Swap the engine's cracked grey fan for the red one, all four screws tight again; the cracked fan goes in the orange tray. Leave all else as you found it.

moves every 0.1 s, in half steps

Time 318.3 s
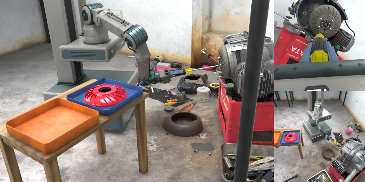C524 R559648645597482486477433429031e493582609

R503496500429514510500
Re500498500
R494500501
R487502500508498499500e477512484
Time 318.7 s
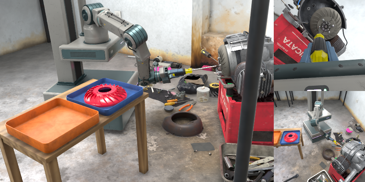C524 R558647645597482486477419446031e493582609

R488502503549490492500e458524475
R494500501592482486500e442532467
R500498500619478481500
R500500500623476482500e447528477
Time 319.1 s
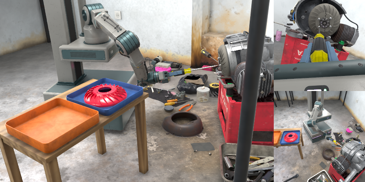C524 R557648645597482485480470407031e483587603

R500498500625476483500
R500498500625476483500
R500500500626476481500
R502500501624476480500
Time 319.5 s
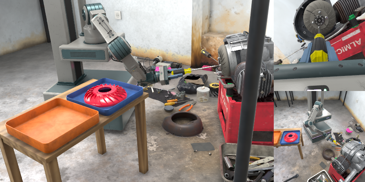C524 R557648645597482485497554416031e473593600

R501500498623476482500
R501498498623476482500e458526492
R500498500625476483500e478512496
R499500502626476481500e496502499
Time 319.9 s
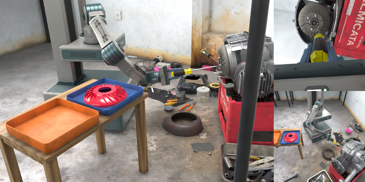C524 R557648645597482486516598487031e465599598

R500498500624476480500e496502499
R500500500618478482500e504498501
R503500500585484488500e507496501
R506498499548490494500
